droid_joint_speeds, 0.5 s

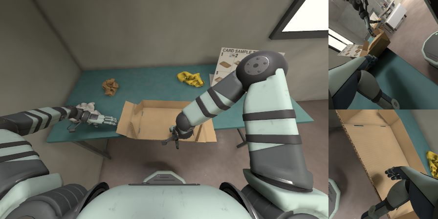R joints 120 4 45 131 43 20 11, 346 -54 867, -29 -7 -95, 93 22 -30, 81, tips 13 -18 99, 18 97 100, 4 98 101, -10 98 98. L joints 104 58 23 74 0 -62 -130, 440 365 831, 1 -21 -98, -3 98 -21, 81, tips 13 31 89, 18 -110 90, 3 -111 91, -11 -111 88. Torso joints 743. Base. Head 0 55. Camera 127 4 1465, 57 0 -82, 0 -100 0

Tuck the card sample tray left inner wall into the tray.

[-0.18, -0.02, -0.12, -0.24, -0.10, 0.03, -0.20, 0.00, 0.001, 0.011, 0.004, 0.000, -0.008, 0.003, -0.002, -0.005, 0.000, 0.000, 0.000, 0.000, 0.00, 0.00, 0.00, 0.00, 0.00, 0.00, 0.00, 0.00, 0.000, 0.000, 0.000, 0.000, 0.000, 0.000, 0.000, 0.000, 0.000, 0.000, 0.000, 0.000, 0.000, 0.000, 0.000, 0.000, 0.00, 0.00]
